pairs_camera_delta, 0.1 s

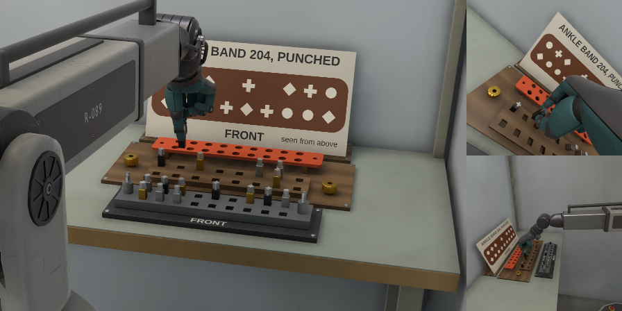R -90 -43 1368, -3 91 41, 19 -39 90, 0, tips 15 39 121, 16 61 122, 6 33 77, -8 28 68, -17 30 59. Base. Camera 604, 3 -91 -41

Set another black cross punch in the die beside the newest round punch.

position x=+8 y=+2 z=-43 rotation rx=+0.4 ry=+0.4 rz=+0.3 thumb thumb_x=+1 thumb_y=+12 thumb_z=-4 index index_x=+1 index_y=-9 index_z=-2 middle middle_x=+1 middle_y=-1 middle_z=-4 ring ring_x=+0 ring_y=+0 ring_z=-4 little little_x=+0 little_y=+1 little_z=-2
